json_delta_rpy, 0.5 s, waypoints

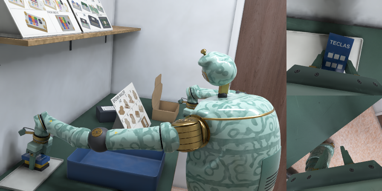R 420 -264 907, 1 0 -100, 16 -99 0, 40. L 661 520 838, 18 8 -98, 43 -90 0, 54. Base. Camera -406 1005 1499, 66 -70 -27, -71 -70 8

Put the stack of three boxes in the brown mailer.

{"right": {"position": {"x": 0.6, "y": 0.2, "z": -0.4}}, "left": {"position": {"x": 0.2, "y": 0.0, "z": 40.6}, "rotation": {"roll": 0.0, "pitch": 0.1, "yaw": -0.1}, "grip": 0.40}}
